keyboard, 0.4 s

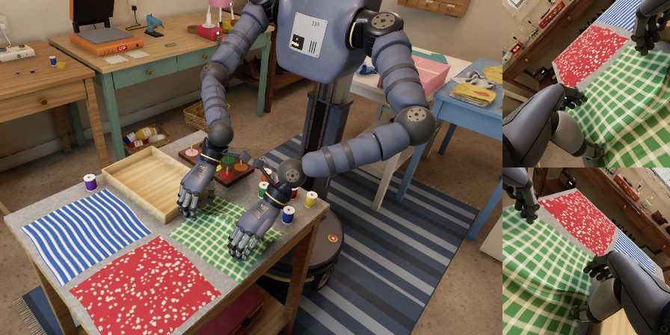R -93 709 756, 2 100 -3, -58 -1 -82, 63, tips 15 8 124, 21 85 125, 4 85 125, -13 86 122, -28 88 110. L 41 711 638, -3 100 2, 76 1 65, 84, tips 15 3 124, 21 -96 125, 4 -96 125, -13 -97 122, -28 -96 107. Base. Camera 1525, 4 59 81, 100 -7 0

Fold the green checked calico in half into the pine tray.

R> a4 f2 s2 x1 L> d5 f2 s3 q1 x1
